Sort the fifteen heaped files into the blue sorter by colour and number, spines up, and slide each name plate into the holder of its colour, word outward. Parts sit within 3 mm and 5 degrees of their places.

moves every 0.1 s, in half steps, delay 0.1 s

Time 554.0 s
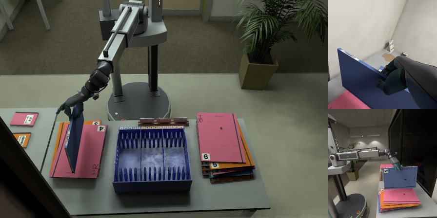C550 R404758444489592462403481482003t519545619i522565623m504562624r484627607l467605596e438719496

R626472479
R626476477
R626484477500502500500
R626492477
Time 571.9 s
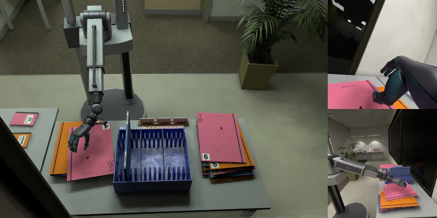C550 R399811427496575434441445441053t515513622i521582623m504582623r487583620l472584606e412780497

R559512378511498457500
R557514380511498459500
R552520390511498463500
R540538417508498473500
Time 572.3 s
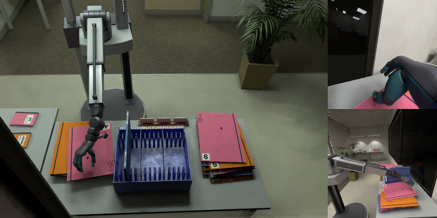C550 R412814402520577440428470437053t515513622i521582623m504582623r487583620l472584606e416778471

R524554450503498482500
R510562479
R502558502500500496500
R494536530
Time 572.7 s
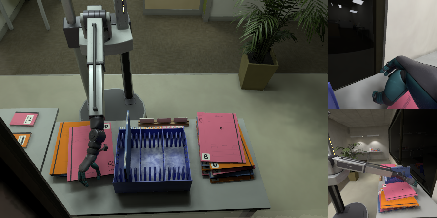C550 R416825393529576442426480436053t515513622i521582623m504582623r487583620l472584606e417787464

R488514553
R487502563
R487500565
R485502565t498498500
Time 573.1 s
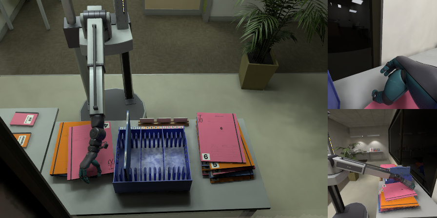C550 R415828403530576442426480436052t517514622i521582623m504582623r487583620l473584606e415788476

R485502565
R487502563t497498500
R487500561t499499500
R487502561
